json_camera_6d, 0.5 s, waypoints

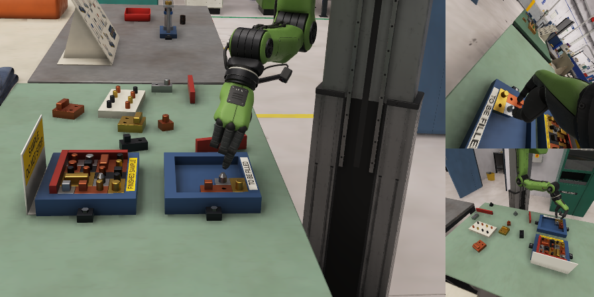R 10 18 1169, -24 88 40, -12 38 -92, 9, tips 15 30 124, 15 64 126, 6 43 74, -10 40 66. Base. Camera 558, 4 -92 -39
{"arm": {"position": [0.010, 0.018, 1.169], "rotation": [0.963, 0.268, -0.010, -0.116, 0.382, -0.917], "gripper": 0.009, "thumb": [0.015, 0.030, 0.124], "index": [0.015, 0.064, 0.126], "middle": [0.006, 0.043, 0.074], "ring": [-0.010, 0.040, 0.066]}, "base": [0.000, 0.000, 0.000]}

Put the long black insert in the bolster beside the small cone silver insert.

{"arm": {"position": [0.011, 0.016, 1.171], "rotation": [0.963, 0.271, -0.010, -0.116, 0.379, -0.918], "gripper": 0.009, "thumb": [0.015, 0.030, 0.124], "index": [0.015, 0.064, 0.126], "middle": [0.006, 0.043, 0.074], "ring": [-0.010, 0.040, 0.065]}, "base": [-0.021, 0.000, 0.042]}
